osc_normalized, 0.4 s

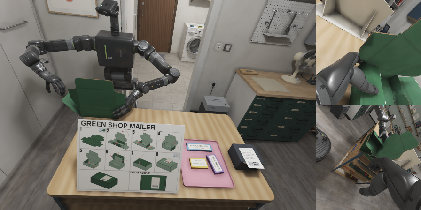R 473 -297 962, 22 -1 -98, 6 100 1, 70, tips 15 4 124, 21 89 125, 4 89 125, -12 90 121, -27 88 110. L 547 81 935, 13 -93 -34, -96 -20 18, 96, tips 15 9 123, 21 -99 126, 4 -106 126, -13 -107 122, -28 -104 102. Base. Camera 1321 270 1564, -79 8 -61, 2 99 10

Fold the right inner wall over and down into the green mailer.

[0.021, 0.017, -0.117, -0.009, -0.010, 0.018, -0.46, 0.000, 0.000, 0.000, 0.000, 0.000, 0.000, 0.000, 0.000, 0.000, 0.000, 0.000, 0.000, 0.000, 0.000, 0.000, 0.000, 0.000, 0.000, 0.000, 0.000, 0.000, -0.99, 0.000, 0.000, 0.000, 0.000, 0.000, 0.000, 0.000, 0.000, 0.000, 0.000, 0.000, 0.000, 0.000, 0.000, 0.000, 0.000, 0.000, 0.000]
